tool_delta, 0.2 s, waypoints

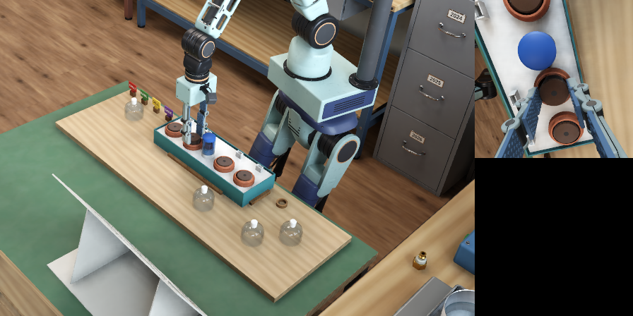R -25 1125 1480, 0 100 0, -70 0 -72, 39. Base. Camera 1230, 5 63 77, 100 -9 0

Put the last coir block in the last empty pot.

R500500504500500500487 B499500500
